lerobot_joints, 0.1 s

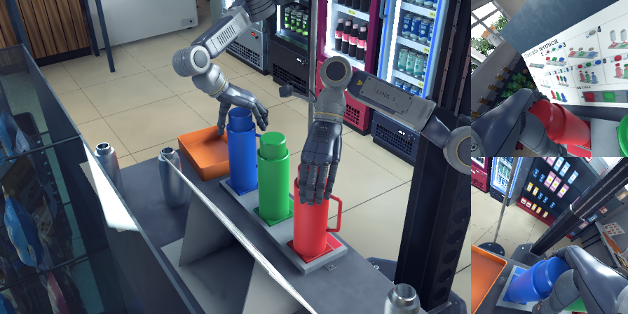R joints 24 71 -90 50 98 -108 -142, 473 -188 206, 0 1 -100, -99 17 0, 92, tips 15 -7 124, 21 100 125, 4 101 126, -13 98 121, -27 94 107. L joints 23 30 -71 100 -9 -108 84, 456 110 205, 0 0 -100, -75 -66 0, 91, tips 16 6 124, 21 -100 126, 4 -100 126, -12 -97 121, -28 -98 106. Torso joints 796. Base. Camera 956 800 844, -35 -75 -55, -89 46 -6
{"right_j1.pos": 24.4, "right_j2.pos": 71.3, "right_j3.pos": -89.8, "right_j4.pos": 50.1, "right_j5.pos": 98.0, "right_j6.pos": -107.8, "right_j7.pos": -141.9, "right_grip.pos": 96, "right_thumb_x.pos": 14.9, "right_thumb_y.pos": -6.7, "right_thumb_z.pos": 123.9, "right_index_x.pos": 21.1, "right_index_y.pos": 99.9, "right_index_z.pos": 125.5, "right_middle_x.pos": 3.9, "right_middle_y.pos": 100.6, "right_middle_z.pos": 125.5, "right_ring_x.pos": -12.9, "right_ring_y.pos": 97.5, "right_ring_z.pos": 121.5, "right_little_x.pos": -26.6, "right_little_y.pos": 94.5, "right_little_z.pos": 107.1, "left_j1.pos": 22.9, "left_j2.pos": 30.0, "left_j3.pos": -70.8, "left_j4.pos": 99.9, "left_j5.pos": -9.3, "left_j6.pos": -107.9, "left_j7.pos": 83.8, "left_grip.pos": 95, "left_thumb_x.pos": 15.6, "left_thumb_y.pos": 6.2, "left_thumb_z.pos": 124.0, "left_index_x.pos": 21.0, "left_index_y.pos": -99.7, "left_index_z.pos": 125.6, "left_middle_x.pos": 4.1, "left_middle_y.pos": -100.3, "left_middle_z.pos": 125.6, "left_ring_x.pos": -12.4, "left_ring_y.pos": -97.3, "left_ring_z.pos": 121.5, "left_little_x.pos": -28.2, "left_little_y.pos": -98.1, "left_little_z.pos": 105.6, "t1.pos": 796.3, "forward.pos": 0.0, "left.pos": 0.0, "turn_left.pos": 0.0}

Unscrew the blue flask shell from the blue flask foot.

{"right_j1.pos": 24.6, "right_j2.pos": 71.3, "right_j3.pos": -89.8, "right_j4.pos": 50.5, "right_j5.pos": 98.0, "right_j6.pos": -107.9, "right_j7.pos": -141.7, "right_grip.pos": 91, "right_thumb_x.pos": 14.8, "right_thumb_y.pos": -4.8, "right_thumb_z.pos": 124.3, "right_index_x.pos": 20.6, "right_index_y.pos": 97.1, "right_index_z.pos": 125.3, "right_middle_x.pos": 3.9, "right_middle_y.pos": 97.2, "right_middle_z.pos": 125.6, "right_ring_x.pos": -12.9, "right_ring_y.pos": 97.8, "right_ring_z.pos": 121.4, "right_little_x.pos": -27.3, "right_little_y.pos": 97.8, "right_little_z.pos": 105.5, "left_j1.pos": 23.2, "left_j2.pos": 29.7, "left_j3.pos": -71.0, "left_j4.pos": 100.3, "left_j5.pos": -9.5, "left_j6.pos": -108.0, "left_j7.pos": 83.7, "left_grip.pos": 91, "left_thumb_x.pos": 15.3, "left_thumb_y.pos": 4.8, "left_thumb_z.pos": 123.8, "left_index_x.pos": 21.3, "left_index_y.pos": -97.2, "left_index_z.pos": 125.5, "left_middle_x.pos": 3.5, "left_middle_y.pos": -97.4, "left_middle_z.pos": 125.6, "left_ring_x.pos": -12.3, "left_ring_y.pos": -97.6, "left_ring_z.pos": 121.4, "left_little_x.pos": -28.1, "left_little_y.pos": -98.5, "left_little_z.pos": 105.9, "t1.pos": 796.4, "forward.pos": 0.0, "left.pos": 0.0, "turn_left.pos": 0.0}
